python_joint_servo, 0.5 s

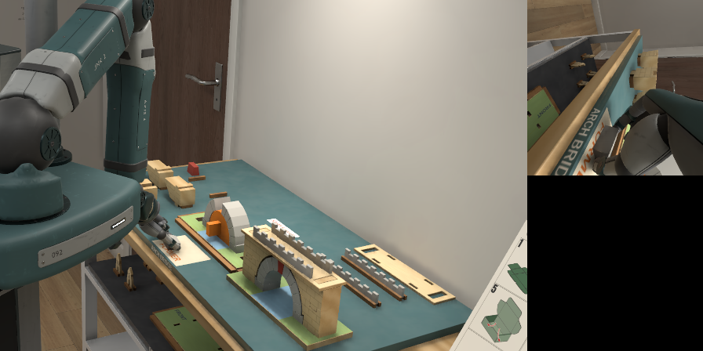R joints -100 56 129 -60 -57, -2 477 33, 42 54 -73, -79 62 1, 23, tips 15 19 125, 15 71 126, 6 43 73. Torso joints 731. Base. Camera 830 -726 732, -43 83 -35, 87 48 7
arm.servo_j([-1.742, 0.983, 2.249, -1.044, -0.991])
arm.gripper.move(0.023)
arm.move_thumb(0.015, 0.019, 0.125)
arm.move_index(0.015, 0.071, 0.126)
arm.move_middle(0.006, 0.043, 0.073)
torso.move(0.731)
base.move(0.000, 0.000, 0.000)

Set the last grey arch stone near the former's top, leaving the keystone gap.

arm.servo_j([-1.729, 0.894, 2.280, -0.971, -0.884])
arm.gripper.move(0.008)
arm.move_thumb(0.015, 0.026, 0.124)
arm.move_index(0.016, 0.065, 0.125)
arm.move_middle(0.006, 0.043, 0.069)
